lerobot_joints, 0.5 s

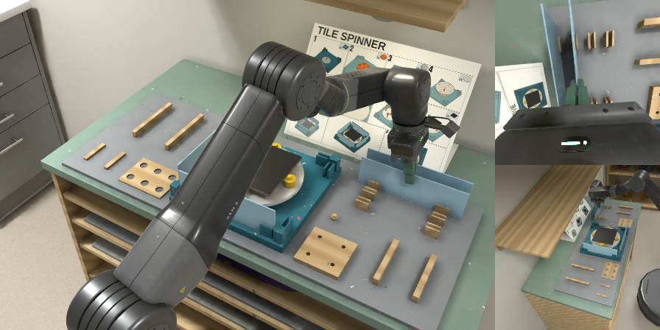R joints 9 64 44 -12 71 85, 737 -223 83, 0 -20 -98, -100 0 0, 2. Torso joints 494. Base. Camera -214 -396 888, 64 41 -65, 53 -85 -1
{"j1.pos": 9.4, "j2.pos": 63.8, "j3.pos": 44.1, "j4.pos": -12.4, "j5.pos": 70.6, "j6.pos": 84.5, "grip.pos": 2, "t1.pos": 494.2, "forward.pos": 0.0, "left.pos": 0.0, "turn_left.pos": 0.0}

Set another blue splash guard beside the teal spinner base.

{"j1.pos": 6.3, "j2.pos": 58.7, "j3.pos": 43.3, "j4.pos": -12.1, "j5.pos": 77.2, "j6.pos": 86.3, "grip.pos": 0, "t1.pos": 494.1, "forward.pos": 0.0, "left.pos": 0.0, "turn_left.pos": 0.0}
